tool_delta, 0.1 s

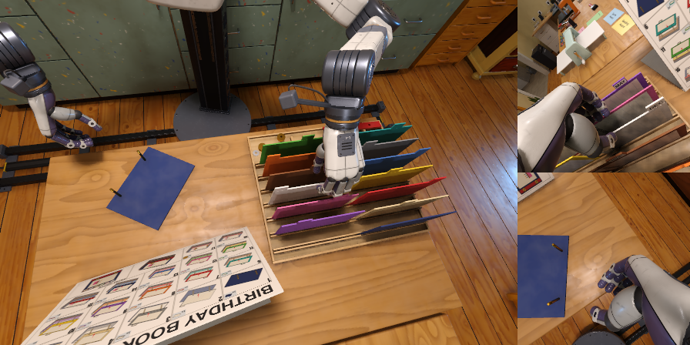R -387 554 331, 61 79 10, -59 53 -61, 31, tips 15 24 124, 21 70 125, 4 70 125, -13 71 121, -27 73 109. L 173 474 196, 0 100 0, -19 0 98, 27, tips 15 -26 124, 21 -68 125, 4 -67 125, -13 -68 122, -28 -70 109. Base. Camera 656, 7 92 40, 100 -8 0

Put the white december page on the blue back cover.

R500500500500500500499t500500500i500500500l500500500 L500500503i500499500r500500500l500500500 B500500500
